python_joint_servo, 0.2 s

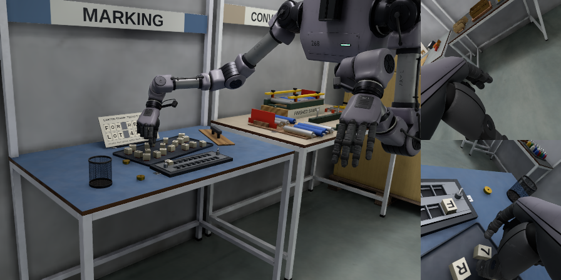R joints 13 43 68 75 -69 -66, 464 -523 76, -1 0 -100, 73 69 -1, 21, tips 15 22 124, 23 71 125, 5 44 74, -11 40 66, -27 37 59. L joints -4 7 139 -9 -101 23, 380 331 260, 1 0 -100, -91 -42 -1, 96, tips 15 12 123, 26 -105 124, 5 -106 125, -16 -106 122, -40 -102 103. Torso joints 509. Base. Camera 1109 854 501, -54 -80 -26, -83 55 5
right.servo_j([0.227, 0.749, 1.180, 1.306, -1.208, -1.146])
right.gripper.move(0.021)
right.move_thumb(0.015, 0.022, 0.124)
right.move_index(0.023, 0.071, 0.125)
right.move_middle(0.005, 0.044, 0.074)
right.move_ring(-0.011, 0.040, 0.066)
right.move_little(-0.027, 0.037, 0.059)
left.servo_j([-0.076, 0.126, 2.430, -0.162, -1.764, 0.405])
left.gripper.move(0.096)
left.move_thumb(0.015, 0.012, 0.123)
left.move_index(0.026, -0.105, 0.124)
left.move_middle(0.005, -0.106, 0.125)
left.move_ring(-0.016, -0.106, 0.122)
left.move_little(-0.040, -0.102, 0.103)
torso.move(0.509)
base.move(0.000, 0.000, 0.000)

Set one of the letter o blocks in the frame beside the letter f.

right.servo_j([0.147, 0.788, 1.212, 1.207, -0.951, -0.752])
right.move_thumb(0.014, 0.022, 0.124)
right.move_index(0.022, 0.070, 0.125)
right.move_middle(0.005, 0.043, 0.075)
right.move_ring(-0.011, 0.041, 0.066)
right.move_little(-0.027, 0.038, 0.059)
left.servo_j([-0.075, 0.126, 2.429, -0.164, -1.763, 0.403])
